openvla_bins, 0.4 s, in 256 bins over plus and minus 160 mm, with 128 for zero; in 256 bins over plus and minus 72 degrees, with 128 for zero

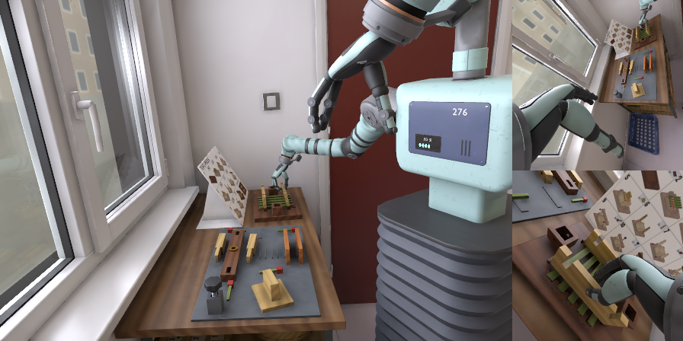R 125 82 1426, 34 91 24, -93 36 -6, 7, tips 14 31 103, 18 51 104, 4 49 102. L 128 -60 417, 8 96 27, 71 13 -69, 81, tips 13 10 103, 18 -89 104, 3 -90 105. Base. Camera 557, -8 -96 -27

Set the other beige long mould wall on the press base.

130 130 128 127 126 136 0 128 128 128 128 128 128 128 128 128 128 128 128 128 128 128 255 128 128 128 128 128 128 128 128 128 128 128 128
